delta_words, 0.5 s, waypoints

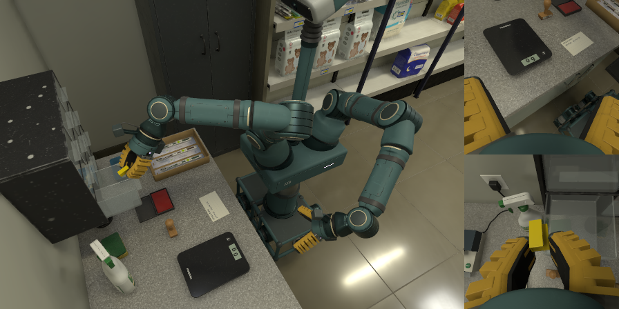R -284 658 528, -54 72 -43, -62 1 78, 17. L 193 858 449, -80 57 20, 24 0 97, 87. Camera 1990, 0 75 66, 100 0 0

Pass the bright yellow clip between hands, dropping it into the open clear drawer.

R left 50 down 12 away 13 cw 6 close 4 L left 1 tipaway 0 open 1
